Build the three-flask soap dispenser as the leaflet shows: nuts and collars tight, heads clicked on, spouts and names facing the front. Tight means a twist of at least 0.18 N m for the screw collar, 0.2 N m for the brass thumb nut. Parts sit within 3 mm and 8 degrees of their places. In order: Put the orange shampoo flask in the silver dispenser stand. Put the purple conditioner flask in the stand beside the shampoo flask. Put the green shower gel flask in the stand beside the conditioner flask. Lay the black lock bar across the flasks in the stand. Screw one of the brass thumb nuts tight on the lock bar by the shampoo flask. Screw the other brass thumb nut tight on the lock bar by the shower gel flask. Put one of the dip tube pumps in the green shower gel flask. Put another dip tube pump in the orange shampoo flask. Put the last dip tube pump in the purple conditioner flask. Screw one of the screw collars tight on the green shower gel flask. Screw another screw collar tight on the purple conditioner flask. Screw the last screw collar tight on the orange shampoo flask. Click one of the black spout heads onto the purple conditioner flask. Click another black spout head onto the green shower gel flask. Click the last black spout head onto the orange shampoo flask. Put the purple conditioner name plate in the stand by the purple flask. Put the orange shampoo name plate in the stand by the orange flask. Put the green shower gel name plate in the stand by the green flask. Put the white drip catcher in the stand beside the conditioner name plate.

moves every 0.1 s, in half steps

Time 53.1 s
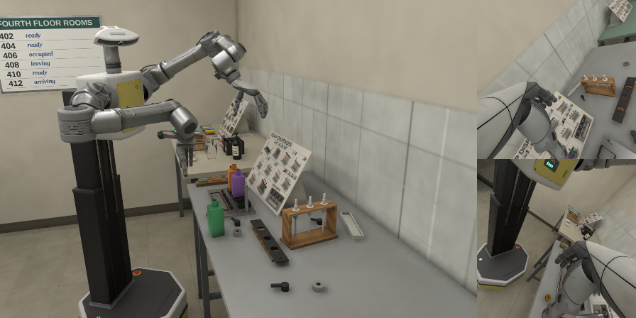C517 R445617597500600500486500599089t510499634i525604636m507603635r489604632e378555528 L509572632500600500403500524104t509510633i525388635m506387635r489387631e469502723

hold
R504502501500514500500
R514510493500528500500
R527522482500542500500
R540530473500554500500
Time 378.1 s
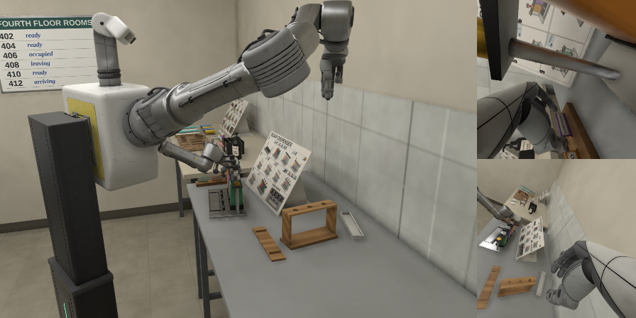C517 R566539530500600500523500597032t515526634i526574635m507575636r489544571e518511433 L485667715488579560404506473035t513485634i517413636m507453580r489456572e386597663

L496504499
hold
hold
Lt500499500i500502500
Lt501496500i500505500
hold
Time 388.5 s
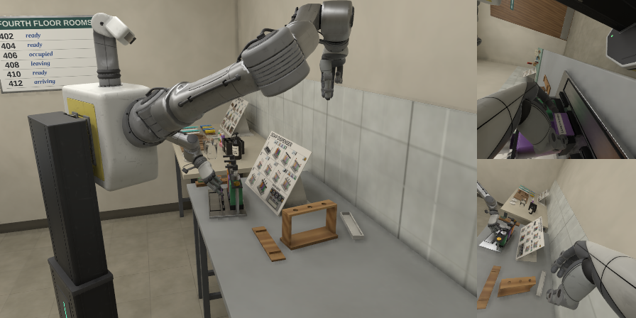C517 R566539530500600500523500597032t515526634i526574635m507575636r489544571e518511433 L476662647564577503487506599029t513481634i517421635m507451567r489454560e369577672

L498504500t498482497
L498506500502502500500t498482497
L498506500t498481496
L498498500500500500500t498481496
Lt498481496
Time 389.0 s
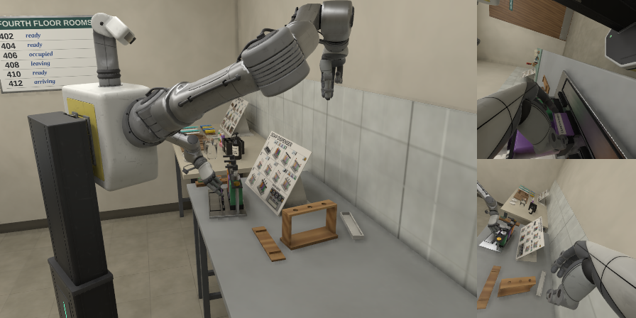C517 R566539530500600500523500597032t515526634i526574635m507575636r489544571e518511433 L476663647564577503488506599029t513481634i517421635m507451567r489454560e369578672

Lt498482497
Lt498482497
Lt498482496
Lt498481496
Lt498481496
L498496500t498482497
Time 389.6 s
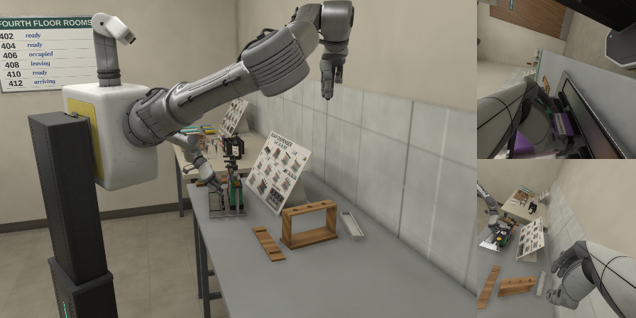C517 R566539530500600500523500597032t515526634i526574635m507575636r489544571e518511433 L476663647564577503488506599029t513481634i517421635m507451567r489454560e369578672

L498492500t498482497
L498490500t498481497
L498492500t498481496
Lt498481496
Lt498481496
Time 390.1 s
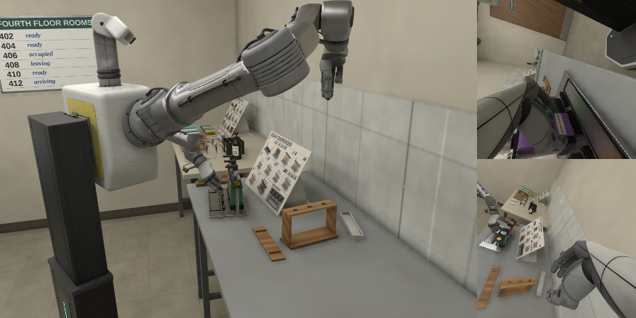C517 R566539530500600500523500597032t515526634i526574635m507575636r489544571e518511433 L476661647564577503488506599029t513481634i517421635m507451567r489454560e369577672

Lt497482497
Lt497482497
Lt497482497
Lt498481496
L497500497t498481496
L495504497500500498500t498481496
L496504499t497482496
L498504500t497482497
L498506500t497481497
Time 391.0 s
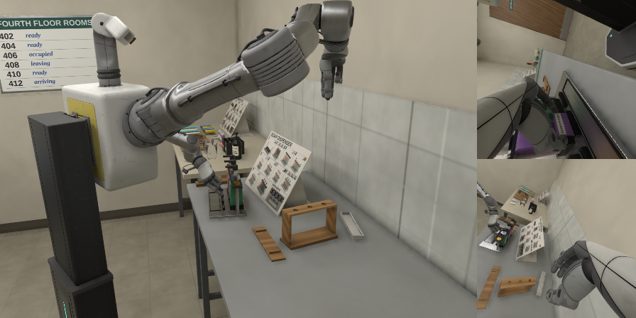C517 R566539530500600500523500597032t515526634i526574635m507575636r489544571e518511433 L476662647564577503488506599029t513481634i517421635m507451567r489454560e368578672

Lt498481496
Lt497481496
L498498500t497481496
Lt497482497
Lt497482497
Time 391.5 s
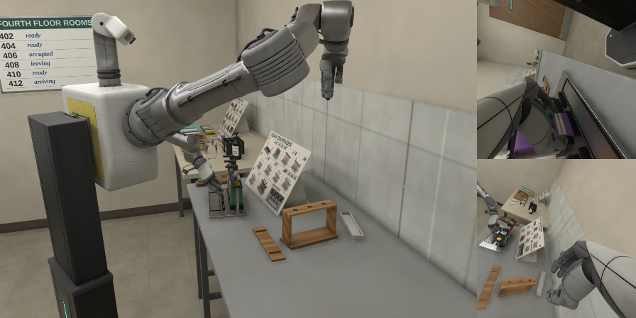C517 R566539530500600500523500597032t515526634i526574635m507575636r489544571e518511433 L476663647564577503488506599029t513481634i517421635m507451567r489454560e368579672

Lt497481496
Lt497481496
Lt497481496
Lt497482496
L498494500t497482497
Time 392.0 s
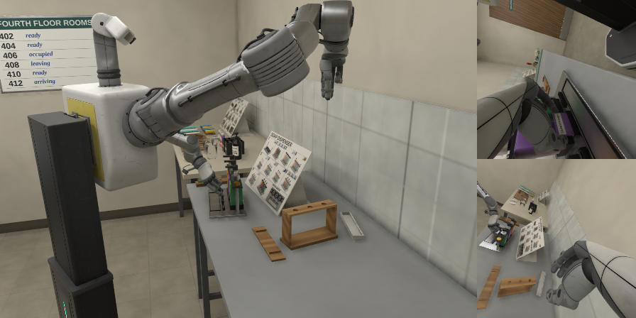C517 R566539530500600500523500597032t515526634i526574635m507575636r489544571e518511433 L476663647564577503488506599029t513481634i517421635m507451567r489454560e368579672

L498490500t497481496
L498490500t497481496
Lt497481496
Lt497481496
Lt497482497
Lt497482497
Lt497481497
Lt497481496
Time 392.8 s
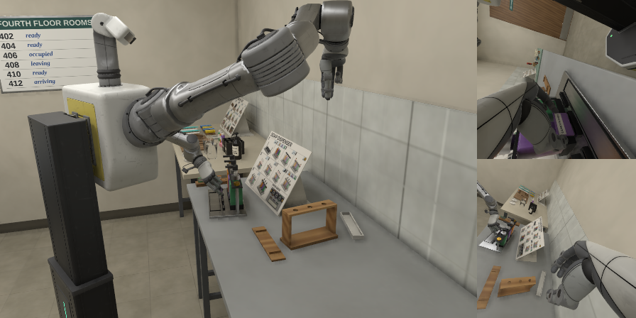C517 R566539530500600500523500597032t515526634i526574635m507575636r489544571e518511433 L476661647564577503488506599029t513481634i517421635m507451567r489454560e368578672

L498500500498498501500t497481496
L500502500t497481496
L500502500t497482496
L498504500t497482496
L496506499t497481496
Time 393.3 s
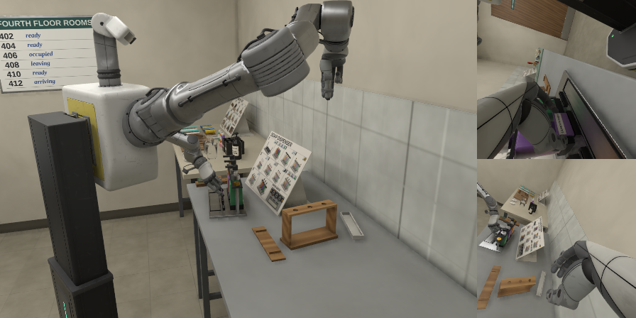C517 R566539530500600500523500597032t515526634i526574635m507575636r489544571e518511433 L476662647564577503487507599029t513481634i517421635m507451567r489454560e368579672

L497506497t497481497
L498502500t497481497
L498498500t497481497
Lt497481496
Lt497481496
Lt497481496
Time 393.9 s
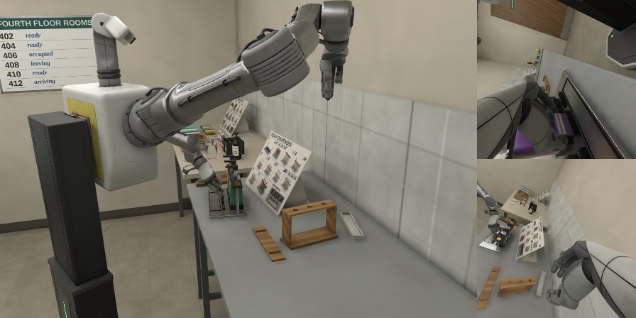C517 R566539530500600500523500597032t515526634i526574635m507575636r489544571e518511433 L476663647564577503487507599029t513481634i517420635m507451567r489454560e369579672

Lt497482496
Lt497482496
L498496500t497482496
L498492500t497481496
L498490500t497481497
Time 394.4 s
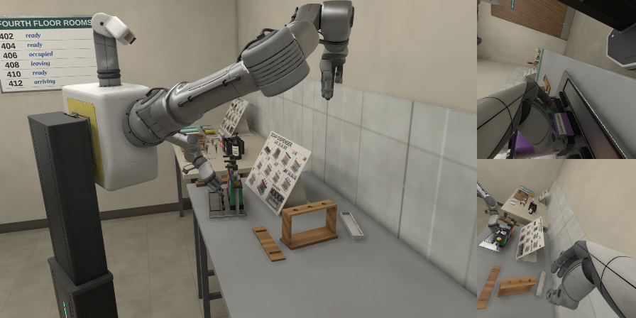C517 R566539530500600500523500597032t515526634i526574635m507575636r489544571e518511433 L476662647564577503487507599029t513481634i517421635m507451567r489454560e368579672

L498492500t497481497
L498494500t497482497
Lt497481496
Lt497481496
Lt497481496
Lt497482496
Lt497482496
L496500499502502499500t497482496
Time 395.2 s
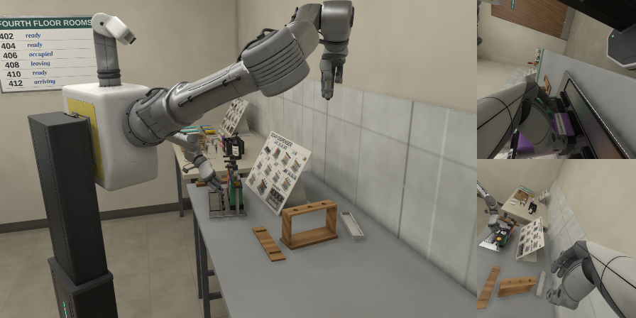C517 R566539530500600500523500597032t515526634i526574635m507575636r489544571e518511433 L476661647564577503487507599029t513481634i517421635m507451567r489454560e368578672

L494502499t497481496
L494504499t497481497
L496504499t497481497
L498506500t497482497
L498506500t497481496
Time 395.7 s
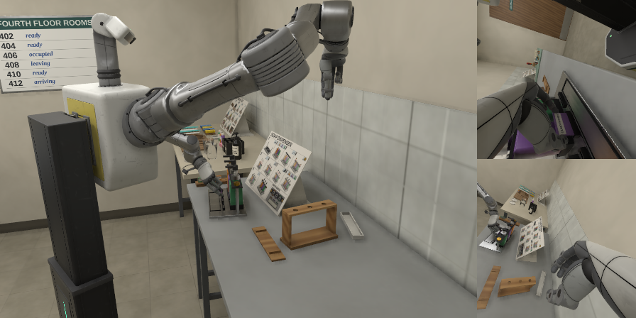C517 R566539530500600500523500597032t515526634i526574635m507575636r489544571e518511433 L476663647564577503488506599029t513481634i517421635m507451567r489454560e368579672

Lt497481496
L498498500t497481496
Lt497482496
Lt497482496
Lt497482496
Lt497482497
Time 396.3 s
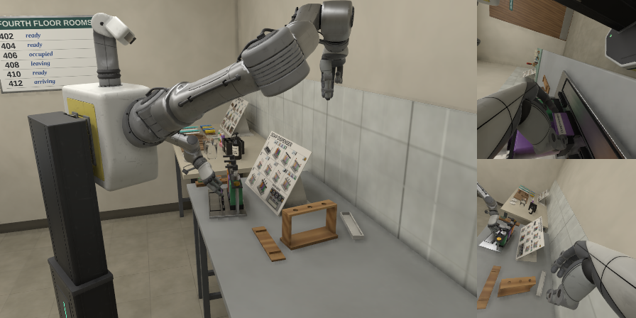C517 R566539530500600500523500597032t515526634i526574635m507575636r489544571e518511433 L476663647564577503488506599029t513481634i517421635m507451567r489454560e368579672

Lt497482497
L496496499t497481497
L496494499t497481496
L498492500t497481496
L498492500t497481496
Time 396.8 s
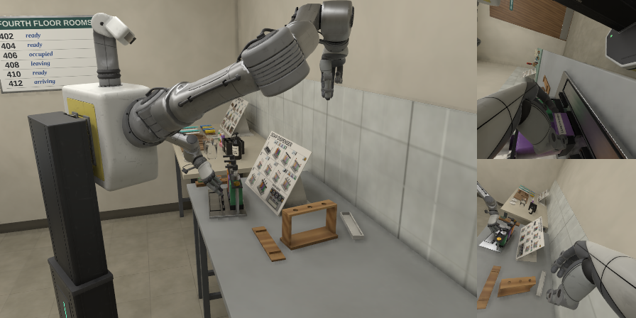C517 R566539530500600500523500597032t515526634i526574635m507575636r489544571e518511433 L476662647564577503488506599029t513481634i517421635m507451567r489454560e368579672

L498492500t497482497
Lt497482497
Lt497482496
Lt497481496
Lt497481496
L500500500t497482496
L502502499498502501500t497482496
L505502497t497482497
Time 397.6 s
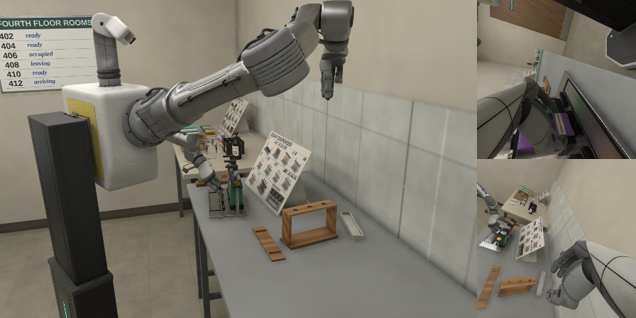C517 R566539530500600500523500597032t515526634i526574635m507575636r489544571e518511433 L476662647564577503488506599029t513481634i517421635m507451567r489454560e368579672

L502502499t497481497
L500504500t497481497
L498504500t497481496
L497504497t497481496
L496504499t497481496
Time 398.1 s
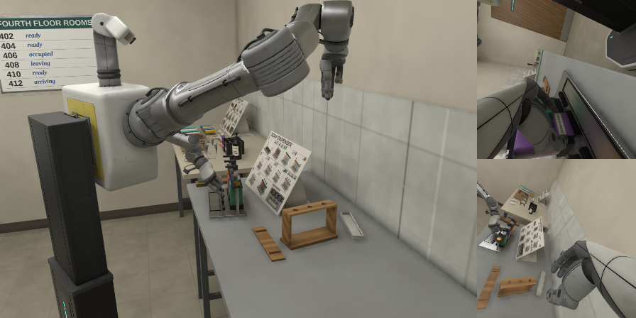C517 R566539530500600500523500597032t515526634i526574635m507575636r489544571e518511433 L477663647564577502488507599029t513481634i517421635m507451567r489454560e369580671

L498504500t496482496i502518496
Lt496482496
Lt496482496
Lt497481496
Lt497481497
L498500500t497481497
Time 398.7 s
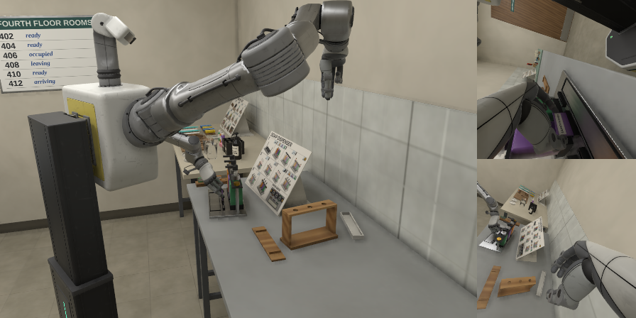C517 R566539530500600500523500597032t515526634i526574635m507575636r489544571e518511433 L477664647564577502488507599029t513481634i517421635m507451567r489454560e369581671

L496502499t497482497
L496506499t497481496
L496506499t497481496i502517496
L498506500t497481496
L498504500t497482496
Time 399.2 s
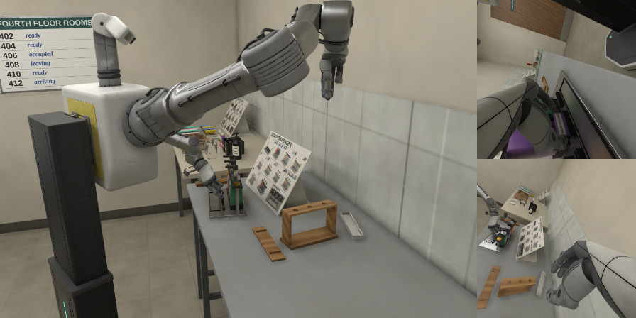C517 R566539530500600500523500597032t515526634i526574635m507575636r489544571e518511433 L477666647564577502489507599029t513481634i517421635m507451567r489454560e369582671

L498504500t497482496
Lt497482496
Lt497481497
Lt497481497
Lt497482497
Lt498490499i501510499
